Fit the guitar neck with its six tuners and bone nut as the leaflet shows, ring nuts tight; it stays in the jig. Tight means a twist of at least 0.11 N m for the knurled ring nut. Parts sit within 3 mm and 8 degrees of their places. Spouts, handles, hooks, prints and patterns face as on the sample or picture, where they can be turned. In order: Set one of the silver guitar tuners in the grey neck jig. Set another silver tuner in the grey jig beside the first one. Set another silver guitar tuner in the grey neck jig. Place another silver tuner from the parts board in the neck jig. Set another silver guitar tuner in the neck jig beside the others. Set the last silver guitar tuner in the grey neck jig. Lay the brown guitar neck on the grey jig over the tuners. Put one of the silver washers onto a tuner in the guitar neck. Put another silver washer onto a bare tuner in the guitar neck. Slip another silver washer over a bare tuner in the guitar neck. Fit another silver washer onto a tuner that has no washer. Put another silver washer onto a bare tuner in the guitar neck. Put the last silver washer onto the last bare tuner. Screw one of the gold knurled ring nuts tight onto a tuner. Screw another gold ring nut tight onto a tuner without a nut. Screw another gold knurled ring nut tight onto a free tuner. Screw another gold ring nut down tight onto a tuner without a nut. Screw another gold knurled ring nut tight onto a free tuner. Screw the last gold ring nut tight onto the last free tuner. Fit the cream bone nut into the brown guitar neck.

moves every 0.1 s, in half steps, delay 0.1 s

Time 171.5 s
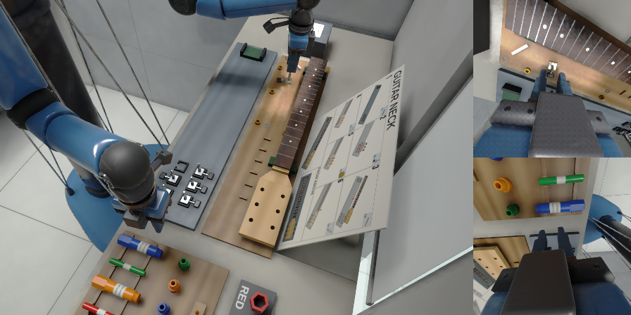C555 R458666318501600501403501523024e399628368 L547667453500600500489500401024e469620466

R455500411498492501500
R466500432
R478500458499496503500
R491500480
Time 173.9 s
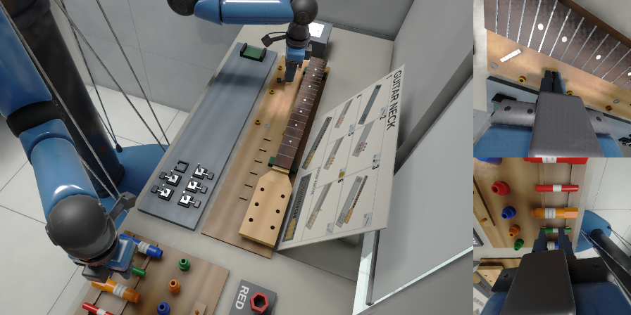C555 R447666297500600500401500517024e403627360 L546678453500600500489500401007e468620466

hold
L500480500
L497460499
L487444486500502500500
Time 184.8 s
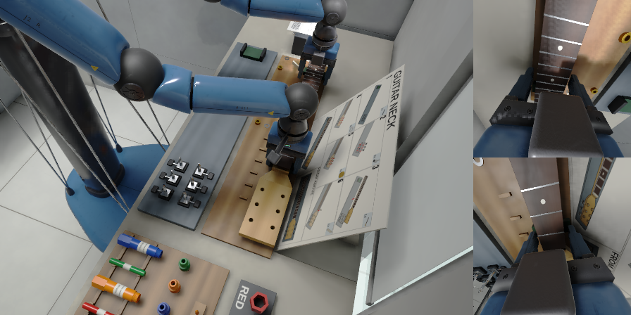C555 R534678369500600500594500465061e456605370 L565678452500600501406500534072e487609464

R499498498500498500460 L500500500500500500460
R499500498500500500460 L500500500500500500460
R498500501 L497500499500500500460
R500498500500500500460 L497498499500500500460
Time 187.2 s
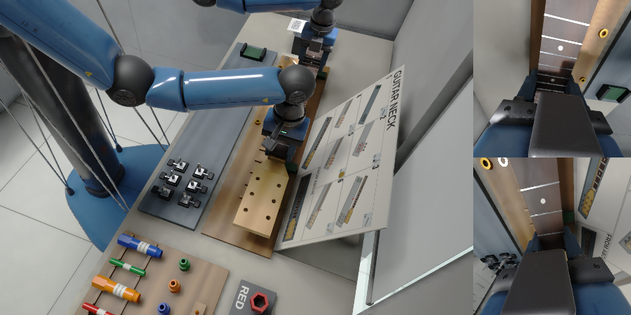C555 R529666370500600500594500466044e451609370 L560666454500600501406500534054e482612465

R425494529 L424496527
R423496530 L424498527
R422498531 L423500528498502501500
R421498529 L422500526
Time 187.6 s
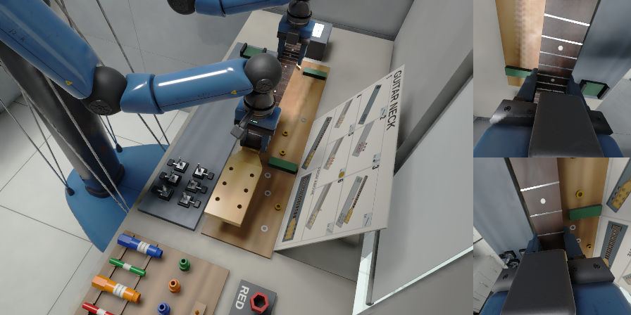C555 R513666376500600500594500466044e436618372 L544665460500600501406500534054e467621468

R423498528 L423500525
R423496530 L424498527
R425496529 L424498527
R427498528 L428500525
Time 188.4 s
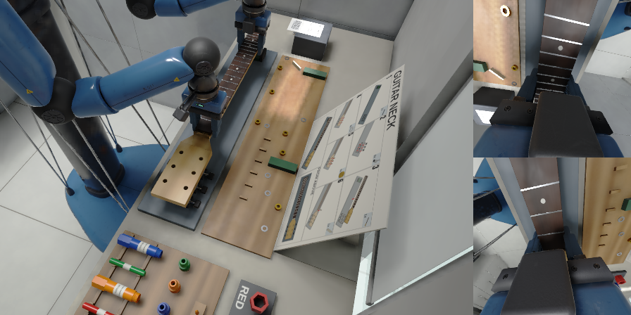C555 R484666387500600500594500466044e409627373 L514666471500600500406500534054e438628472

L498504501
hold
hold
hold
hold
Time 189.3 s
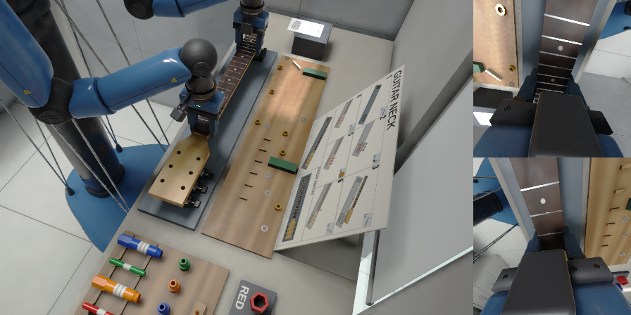C555 R483667387500600500594500466044e407627373 L514667471500600500406500534054e436628472

R498512501 L497512499
R500510500 L497512499
R500510500 L498512501
R501508502 L500510500
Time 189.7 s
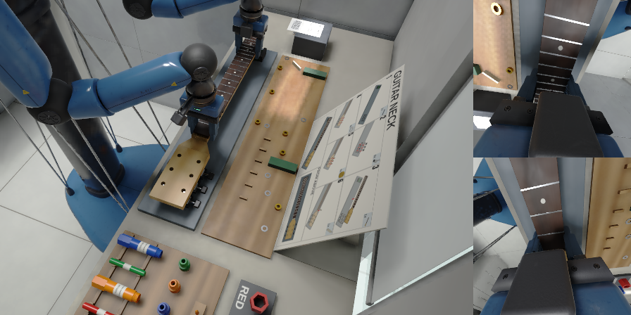C555 R483670387500600500594500466044e406627373 L514670471500600500406500534054e436628472

R500504500 L500506500
hold
hold
hold
R498504501 L498506501
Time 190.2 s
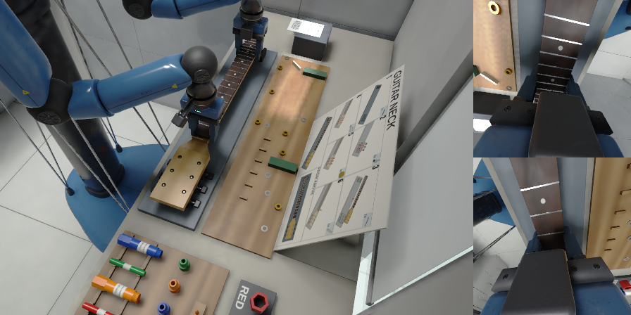C555 R483671387500600500594500466044e406627373 L514671471500600500406500534054e435628472

R500512500 L498514501
R500516500 L499516498
R500516500 L500516500
R498512501 L500514500
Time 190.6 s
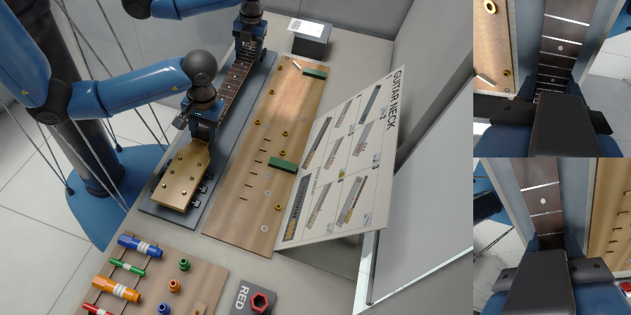C555 R483674387500600500594500466044e406627373 L514674471500600500406500534054e435628472

R500508500 L498508501
R500504500 L498502501
L499500498
hold
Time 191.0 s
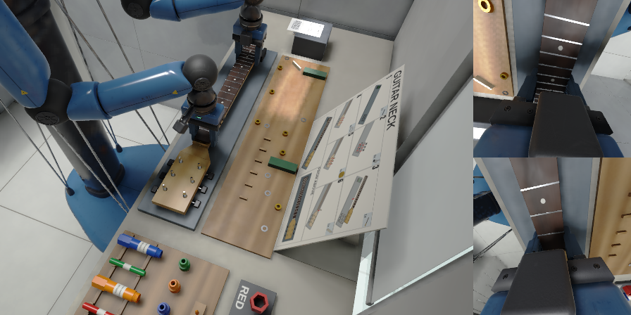C555 R483677387500600500594500466044e405628373 L514677471500600500406500534054e434628472

hold
R501500502500500500514 L498498501500500500514
hold
hold
hold
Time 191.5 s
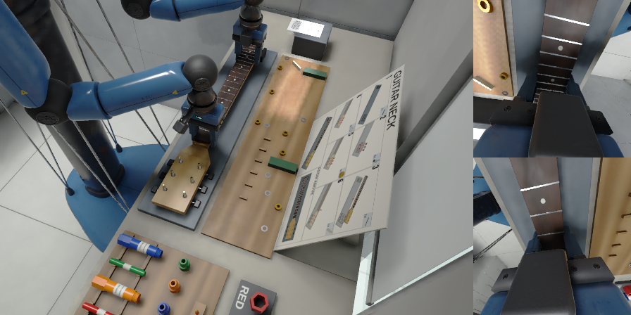C555 R483677387500600500594500466046e405627373 L514677471500600500406500534054e434628472

hold
R497498499
hold
L500500500
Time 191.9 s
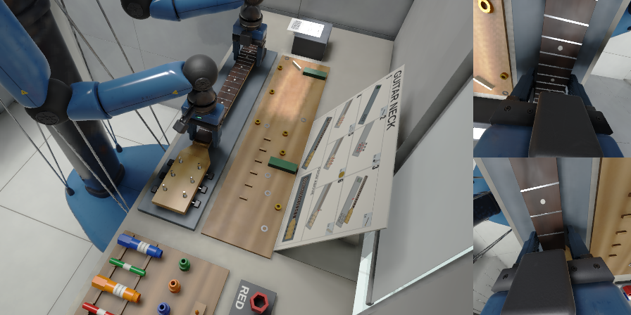C555 R483676387500600500594500466058e405627373 L514676471500600500406500534068e434628472

hold
hold
R500482500 L500480500
R500464500 L500462500
R500458500 L500456500
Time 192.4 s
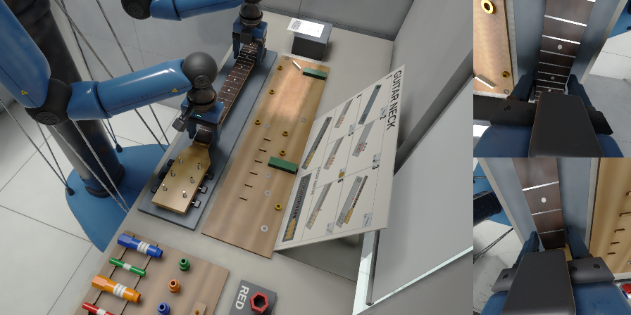C555 R483673387500600500594500466058e406627373 L514672471500600500406500534068e435628472

R500462500 L500460500
R500476500 L500476500
hold
hold
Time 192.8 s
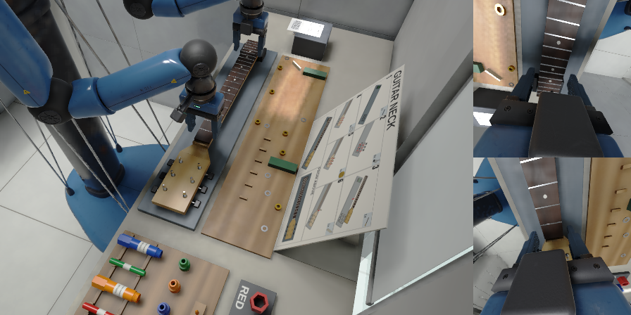C555 R483667387500600500594500466058e407627373 L514667471500600500406500534068e436628472

hold
hold
R509496487500510500465
R520494468500524500500
R535496443500542500500
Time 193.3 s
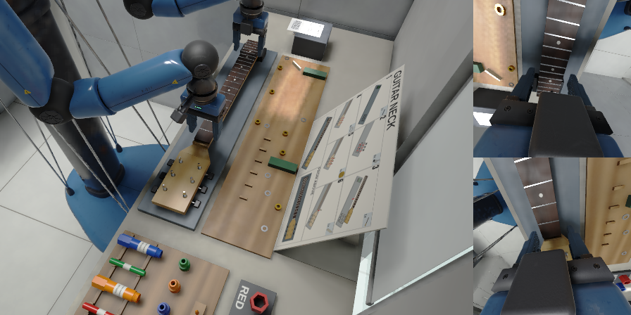C555 R484667385500600500592500460058e408627373 L514667471500600500406500534068e436628472

R548496424500556500500
R557498411500566500500
R561500405500572500500
R562498402497574499500
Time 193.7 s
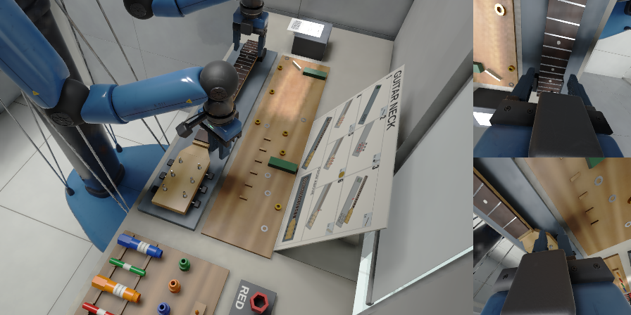C555 R495666368499600501566501424023e416626371 L514667471500600500406500534068e436628472

R562498402497574499500
R562500402499574498500
R561500400500574500500
R560500403500572500500
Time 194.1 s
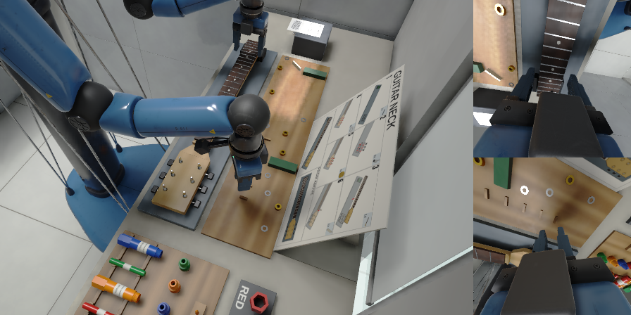C555 R509667346500600501514501401023e430621364 L514667471500600500406500534068e436628472

R559504410497568499500
R544520430497552499500
R528534456499534498500
R513538481499516498500
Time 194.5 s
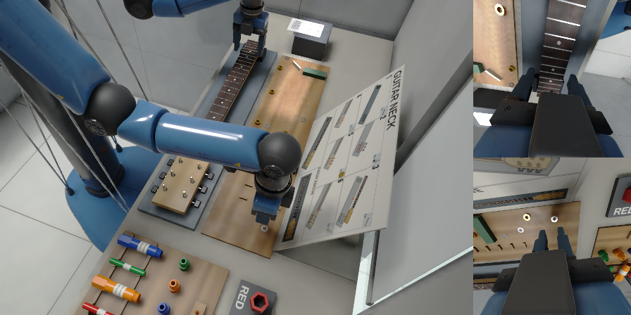C555 R520670328499600500469500405023e444612354 L514667471500600500406500534068e436628472

R505534496
R501520502
R499506503
hold
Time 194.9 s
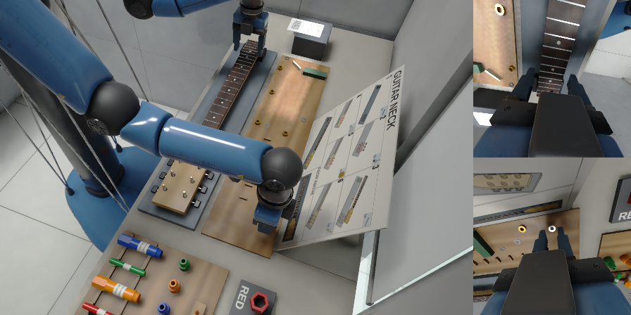C555 R521676326500600500465500406023e446610353 L514667471500600500406500534068e436628472

hold
hold
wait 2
R500516500
R500530500
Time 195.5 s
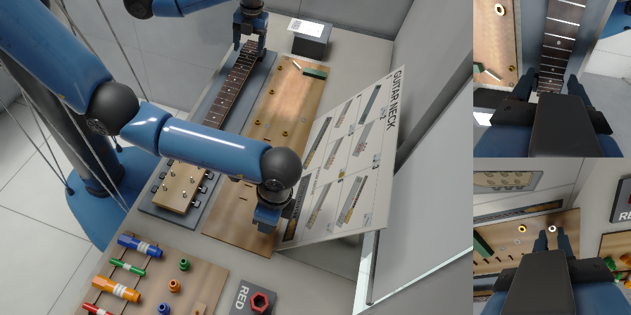C555 R521676327500600500465500406023e446611353 L514667471500600500406500534068e436628472

R498530501
R498522501
R500512500
hold
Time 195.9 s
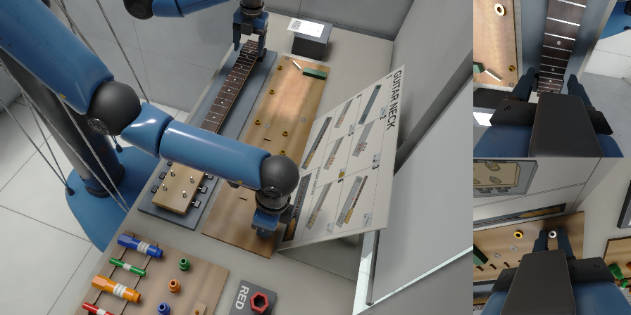C555 R521682327500600500465500406023e447610353 L514667471500600500406500534068e436628472

hold
hold
R500502500500500500497
hold
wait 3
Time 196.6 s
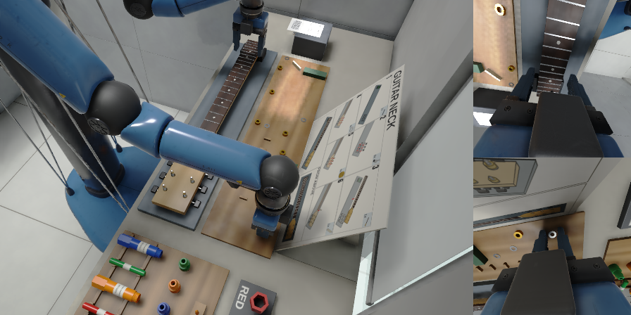C555 R521682327500600500465500406023e447610353 L514667471500600500406500534068e436628472

R500502500500500500497
hold
R500502500500500500497
hold
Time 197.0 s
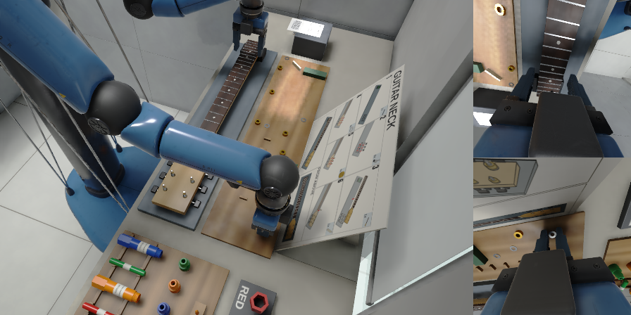C555 R521682327500600500465500406017e447610353 L514667471500600500406500534068e436628472

R500502500500500500497
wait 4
R500484500
R499466498
R496446500
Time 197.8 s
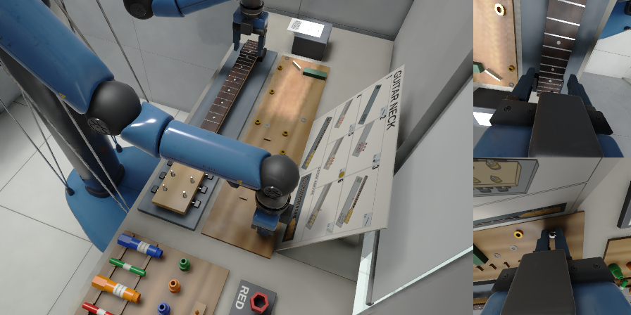C555 R521681327500600500465500406015e447610353 L514667471500600500406500534068e436628472

R485432505
R462436514
R436452524
R414472530
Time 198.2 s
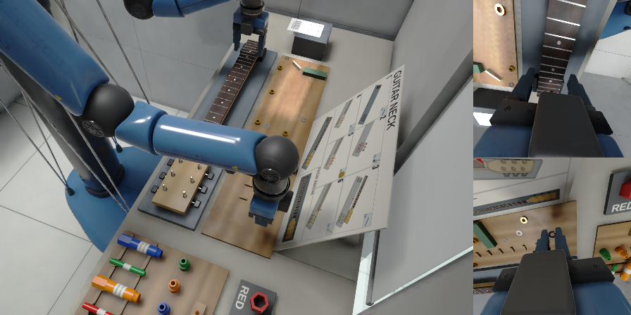C555 R517668328500600500465500406015e442614354 L514667471500600500406500534068e436628472

R401486534
R394496537
R392500538
R392502538
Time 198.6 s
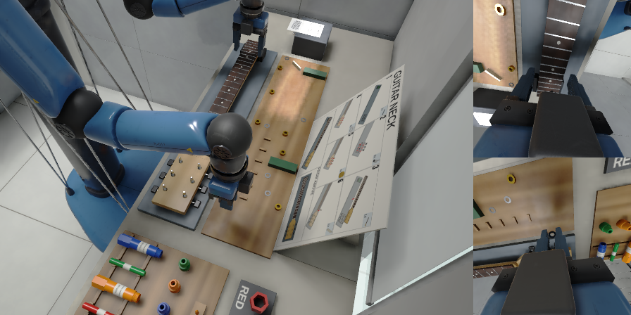C555 R497664335501600500465500406015e423623361 L514667471500600500406500534068e436628472

R394502537
R397502536
R405502532
R430500525
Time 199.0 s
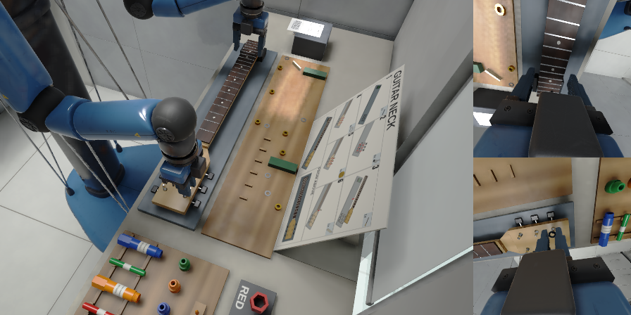C555 R473664343500600500465500406015e401628369 L514667471500600500406500534068e436628472

R457500516
R479502508
hold
hold
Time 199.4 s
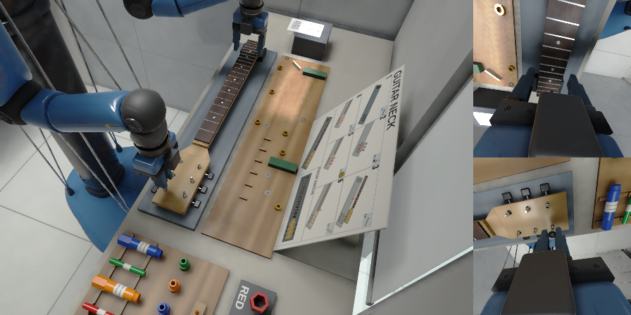C555 R462664347500600500465500406015e390628373 L514667471500600500406500534068e436628472

hold
hold
hold
hold
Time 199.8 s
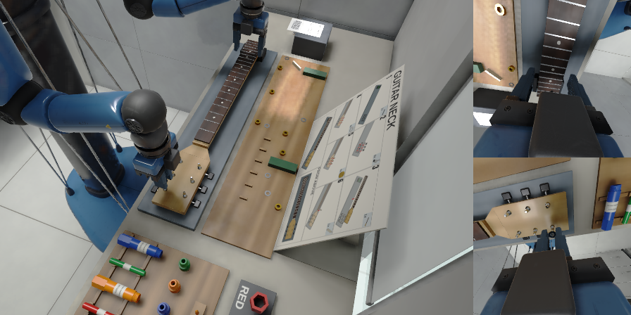C555 R462664347500600500465500406015e390628373 L514667471500600500406500534068e436628472

R498506501
R495512503
R495516503
R498518501
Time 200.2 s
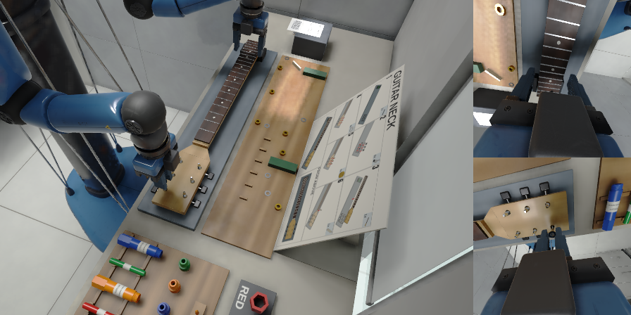C555 R462665347500600500465500406015e389628373 L514667471500600500406500534068e436628472

R498520501
R498522501
R500520500
R499518498
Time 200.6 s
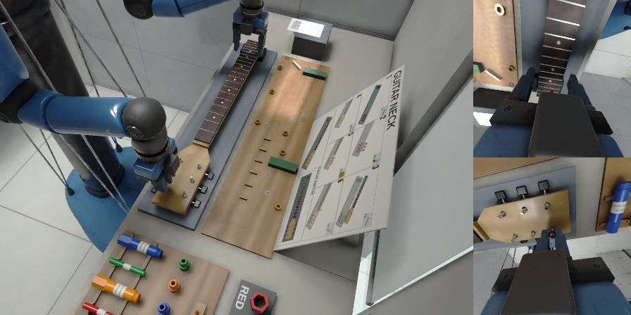C555 R461670348500600500465500406015e388628373 L514667471500600500406500534068e436628472

R499514498
R500512500
hold
hold
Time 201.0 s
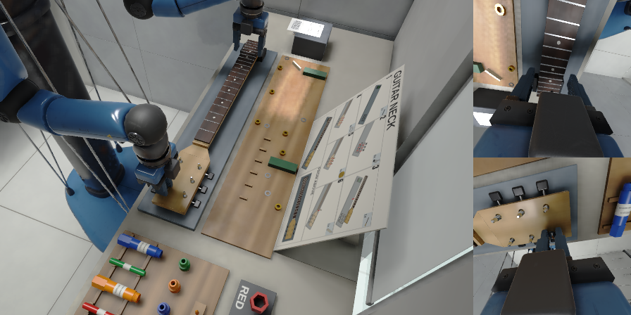C555 R461673347500600500465500406015e387628374 L514667471500600500406500534068e436628472

hold
R500500500500500500508
hold
hold
hold
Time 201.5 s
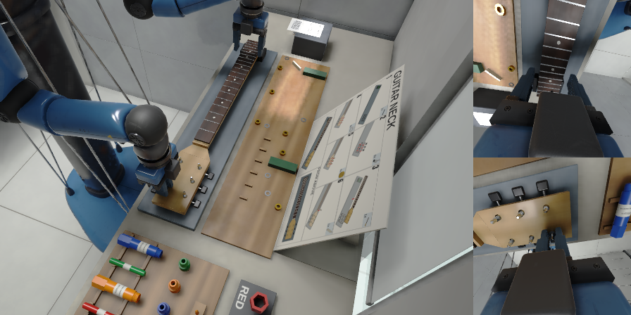C555 R462674347500600500465500406015e387628374 L514667471500600500406500534068e436628472

hold
hold
hold
hold
R507486501
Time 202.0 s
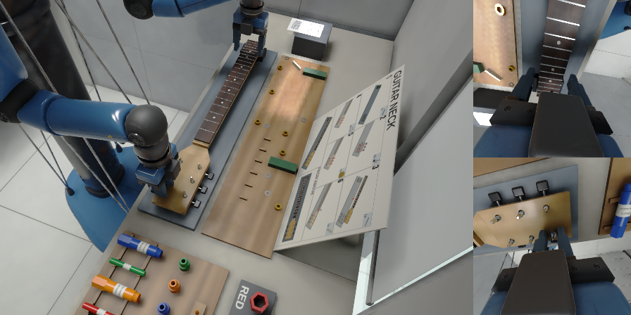C555 R462674347500600500465500406023e387628374 L514667471500600500406500534068e436628472

R518472500
R546468503
R573472505
R593482504
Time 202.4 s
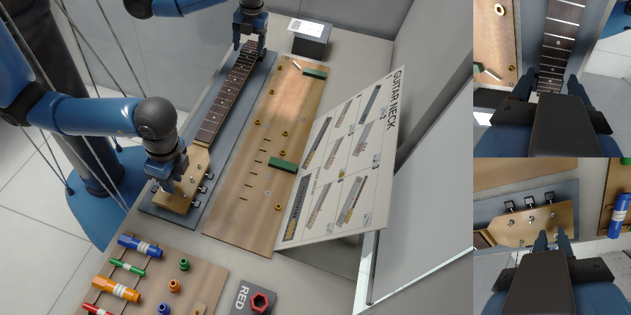C555 R469668348500600500465500406023e393628372 L514667471500600500406500534068e436628472

R604492504
R608496504
R609498506
R609498506
